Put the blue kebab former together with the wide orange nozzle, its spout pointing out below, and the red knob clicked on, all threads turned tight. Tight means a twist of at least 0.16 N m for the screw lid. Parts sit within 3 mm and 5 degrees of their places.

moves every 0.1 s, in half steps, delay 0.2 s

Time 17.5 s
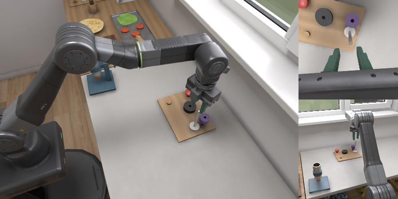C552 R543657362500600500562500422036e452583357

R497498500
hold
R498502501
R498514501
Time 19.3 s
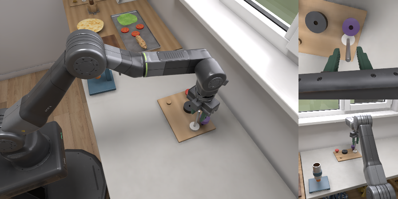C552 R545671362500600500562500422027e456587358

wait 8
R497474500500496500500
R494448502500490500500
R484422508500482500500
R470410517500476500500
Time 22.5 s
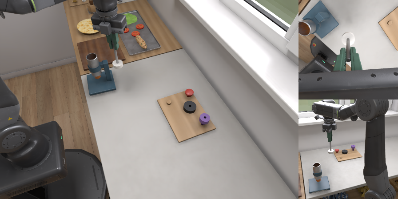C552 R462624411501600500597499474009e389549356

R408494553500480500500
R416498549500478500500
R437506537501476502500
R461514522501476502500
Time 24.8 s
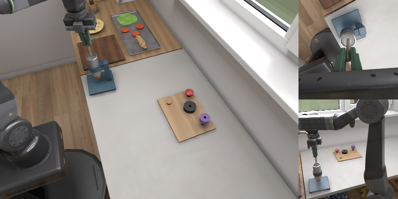C552 R432637429500600500600500501009e381548358

R500528497
R500512497
hold
hold
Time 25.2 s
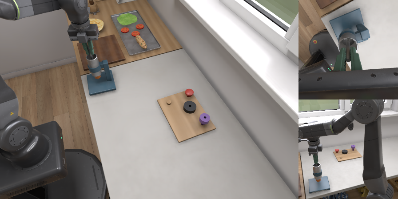C552 R432647429500600500600500501009e383549361

R499500498500498500535
hold
R499500498500500500500
hold
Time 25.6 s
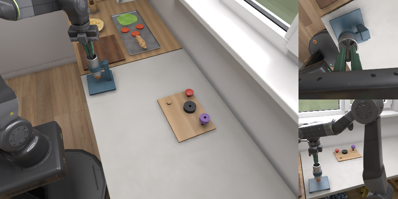C552 R432647429500600500600500502009e383549361

hold
hold
hold
hold
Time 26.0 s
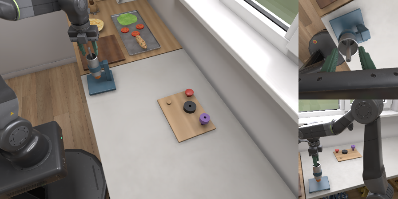C552 R432647429500600500600500502044e383549361

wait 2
R502478499500498500500
R502456499500494500500
R500442497500492500500
R502440496500488500536
R524458488500482500500
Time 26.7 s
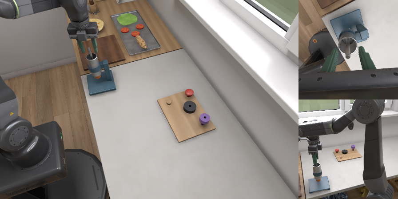C552 R432643430500600500600500504044e382549360

R550480479500478500500
R575500471500478500500
R588512466500480500500
R594520463500484500500
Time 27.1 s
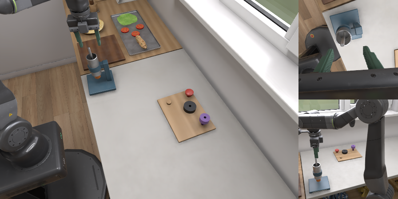C552 R437634427500600500599500517074e383548357

R596522462499486498500
R596524462499488498500
R596524462499490498500
R594524463502490499500
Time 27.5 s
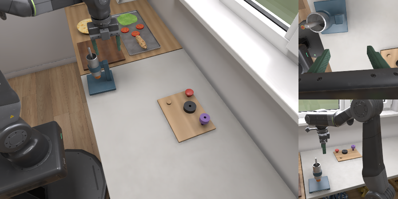C552 R457637420500600500596500529080e391550362

R594526463502492499500
R594526463499492498500
R594528463499492498500
R591528463500490497500
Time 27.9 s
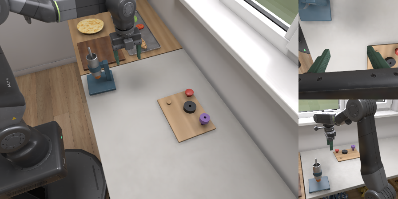C552 R478643412499600500593500536080e404554366

R591530463500490497500
R591530463500490500500
R590534464500488500500
R588538466500486497500
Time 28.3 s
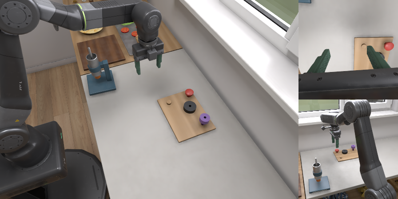C552 R499650404500600500590500543080e418561369

R588540466500486497500
R587544467500486500500
R583550468500486500500
R578558469500484497500
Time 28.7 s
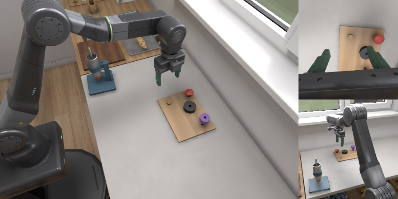C552 R519658396500600500585500552080e434571371

R572566471500480497500
R559572477499480498500
R543574483500480500500
R524562491502482499500
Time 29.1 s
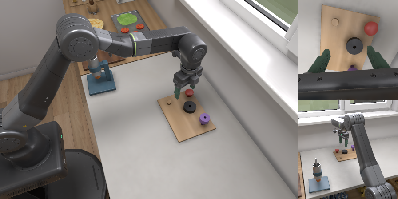C552 R537671390500600500578500563080e450586371

R509544495500488497500
R502520499
R497506500500498500500
hold
